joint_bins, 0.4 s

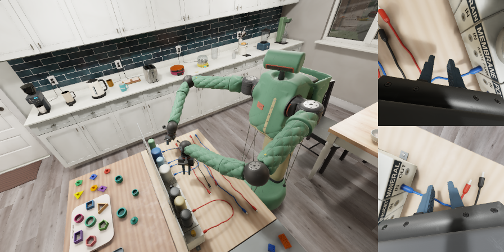R joints 91 56 -110 103 -115 76 -71, 799 -408 89, 20 -29 -94, -82 -57 0, 28. L joints 85 17 -102 91 -112 89 -51, 812 -37 91, 22 28 -94, 79 -61 0, 28. Torso joints 696. Base. Camera 1054 684 1120, -31 -72 -62, -88 47 -10

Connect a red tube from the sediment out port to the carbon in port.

128 132 126 135 137 145 185 66 124 150 131 148 135 143 182 64 126 128 128 128
